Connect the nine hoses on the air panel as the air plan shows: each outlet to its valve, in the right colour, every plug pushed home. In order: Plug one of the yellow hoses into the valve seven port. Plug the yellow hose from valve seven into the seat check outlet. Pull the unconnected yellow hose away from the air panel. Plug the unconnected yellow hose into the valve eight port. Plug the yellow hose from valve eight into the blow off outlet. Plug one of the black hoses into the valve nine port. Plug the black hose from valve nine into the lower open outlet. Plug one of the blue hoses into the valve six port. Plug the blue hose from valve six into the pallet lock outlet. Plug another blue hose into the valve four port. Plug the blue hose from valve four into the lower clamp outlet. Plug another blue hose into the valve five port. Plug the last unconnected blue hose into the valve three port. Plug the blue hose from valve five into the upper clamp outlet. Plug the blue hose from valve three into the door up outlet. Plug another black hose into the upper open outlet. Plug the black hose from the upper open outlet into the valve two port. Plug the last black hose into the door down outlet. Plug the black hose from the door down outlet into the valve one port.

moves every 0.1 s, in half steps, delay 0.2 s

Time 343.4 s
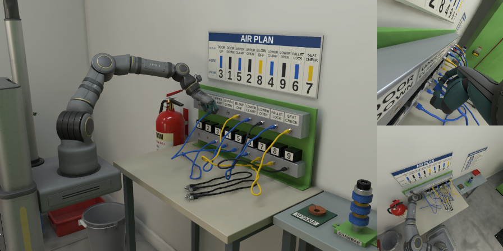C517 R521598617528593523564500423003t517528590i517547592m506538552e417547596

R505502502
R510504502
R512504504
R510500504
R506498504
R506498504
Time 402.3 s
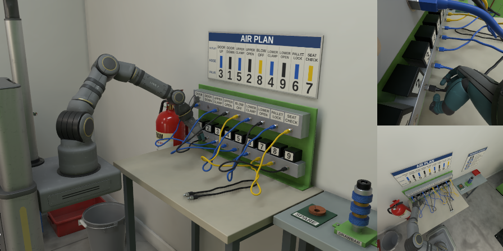C517 R510625631532572562537551422014t513521590i514558591m505536561e419547596

R469368474
R469364474
R472368475498498501500
R492394482498490501500
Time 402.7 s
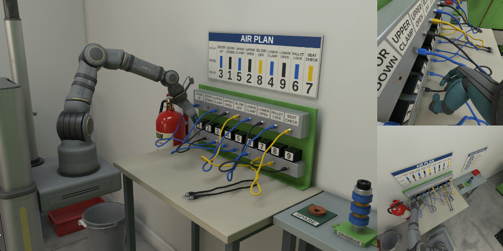C517 R504603626532572562537551422013t514521590i514557592m505537562e410537586

R514428488496478500500
R530460479491454499500
R530480463486432497500
R527494445485420495500
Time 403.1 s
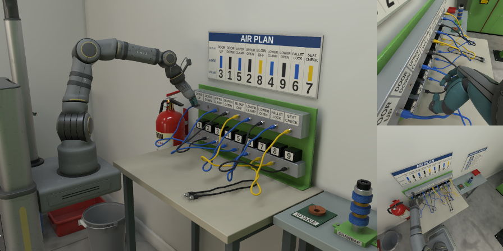C517 R503586623526573563544549425013t514521590i514557592m505537562e408531577

R520504435487418495500
R516512430488418492500
R512518430490418491500
R509522429489418489500
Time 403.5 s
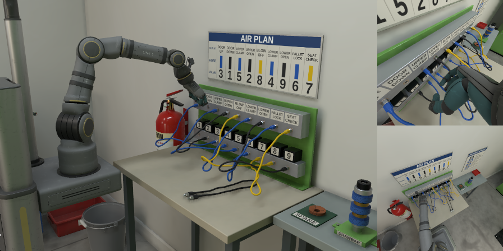C517 R507585614497578562576542451013t514521590i514557592m505537562e413529569

R508526427491420489500
R506528426492420486500
R505532424495420487500
R502534423496420486500
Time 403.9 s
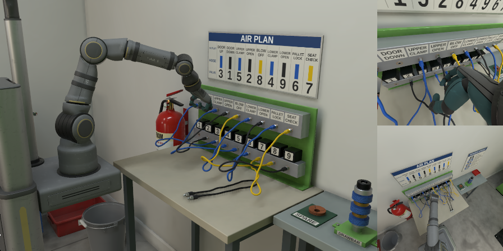C517 R507589600474583549594535492013t514521590i514557592m505537562e418529564

R502536423498422486500
R501536424500422485500
R500538422500424485500
R500540422503424486500
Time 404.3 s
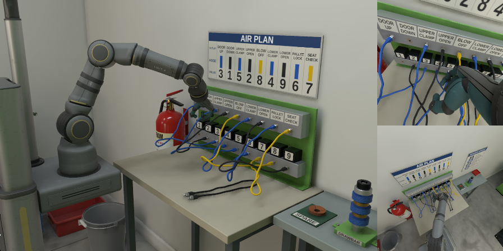C517 R507596586461587531589526537013t514521590i514557592m505537562e426531562

R497542421504424488500
R495544422505424487500
R495546422506424489500e563544480
R495548422509426490500e562550478
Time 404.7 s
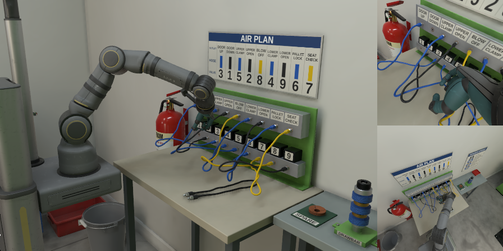C517 R507603571459590513564519575013t514521590i514557592m505537562e436536559

R495550422509426490500
R495552420511426491500
R494554422512426493500
R494558422511428495500
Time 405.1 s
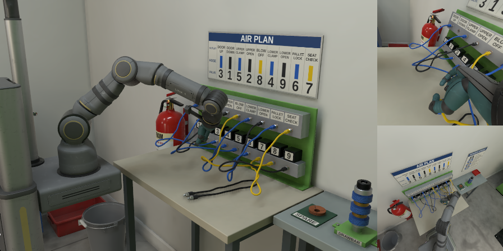C517 R506612556463593499523511597013t514521590i514557592m505537562e447545555

R492560425511430495500
R492562430511436495500
R493562438510446498500
R497562451506464500500
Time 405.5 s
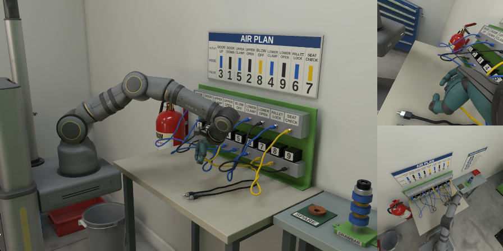C517 R505623542469594490479503598013t514521590i514557592m505537562e456556548

R499558466
R499538483
hold
hold
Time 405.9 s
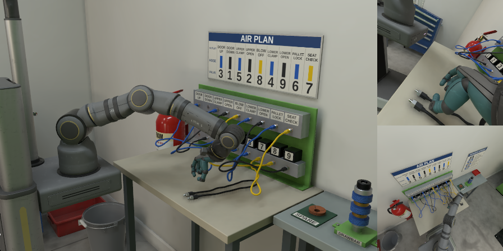C517 R504634533471595488459499591013t514521590i514557592m505537562e461566543

hold
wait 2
R492518501489500494500
R483536501478500490500
R474546500470500486500
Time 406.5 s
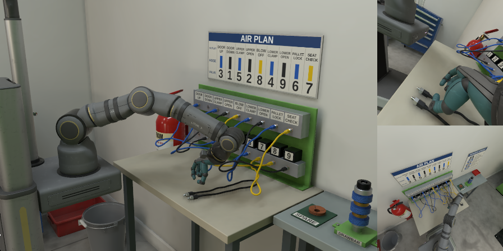C517 R504635533471595488459500591013t514521590i514557592m505537562e462567543

R476546499471500488500e485468547
R484540498481500491500
R493532499
R498520501
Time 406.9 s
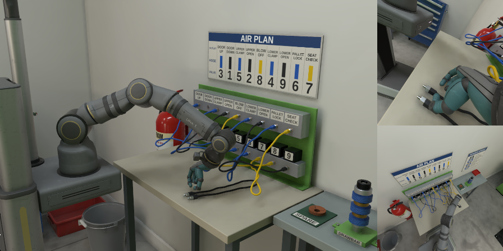C517 R500642532478594473460516590013t514521590i514557592m505537562e459561549

R498512505
R495508509501502502500
R493508514505506502500
R493506518514512507500i500501500
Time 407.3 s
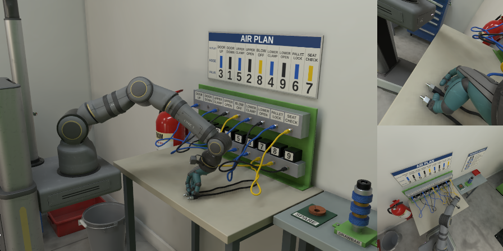C517 R500646532480593470460521589013t515521590i514557592m505537562e459561551

R491504519524516510500t499501501
R494506518528518510500
R495506513528516510500i500502501
hold
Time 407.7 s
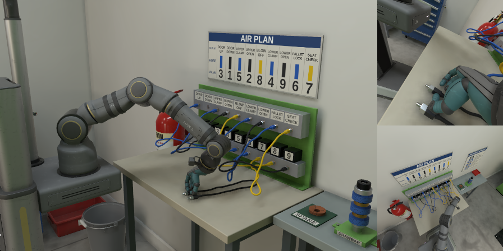C517 R498647535476594477465514593013t515521591i514556591m505537562e460562550

R498502505510506502500i499502501
R499502503503502501500i499502501
hold
hold
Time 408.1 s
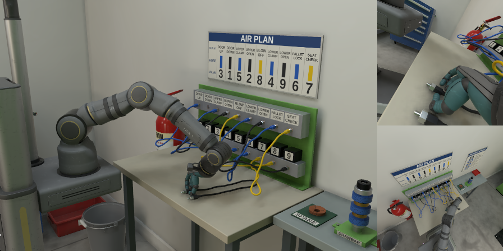C517 R497647537471595491472501596013t514522590i514557591m505537562e460564546

Rt500503500i500498500
Rt501505500i501495500
hold
Ri500495500
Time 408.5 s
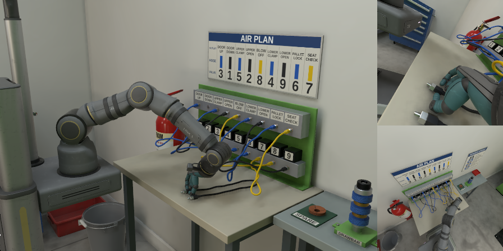C517 R497647537471595491472501596011t514523590i514557591m505537562e460564546

Ri500495500
hold
Rt500502498i501496498
Rt501512494i503488493m500500498
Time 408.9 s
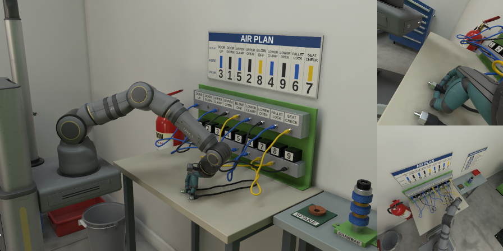C517 R497648537471595491472501596005t515526590i515551591m505537562e460564546

Rt502521487i504481486m500500497
Rt502517491i501485490
Rt503515493i499487493m500500497
Rt504510497i500490496
